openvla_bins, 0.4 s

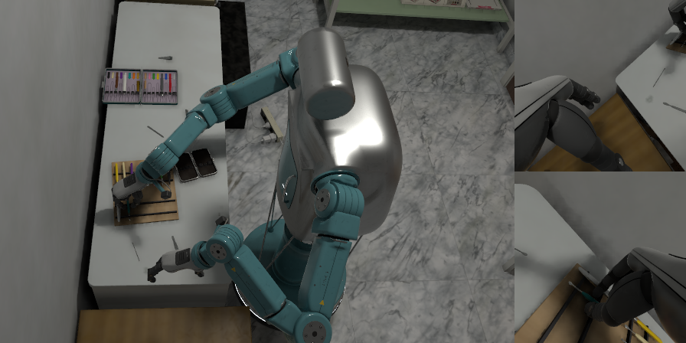R -381 100 1578, -13 57 81, -97 10 -22, 4, tips 15 33 124, 16 60 125, 6 44 75. L -201 258 1340, -13 56 82, 99 0 15, 96, tips 15 12 123, 21 -106 124, 4 -106 125. Base. Camera 1598, 13 -56 -82

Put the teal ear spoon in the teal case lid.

127 130 131 128 128 128 11 128 128 128 128 128 128 128 128 128 128 128 128 128 128 128 255 128 128 128 128 128 128 128 128 128 128 128 128
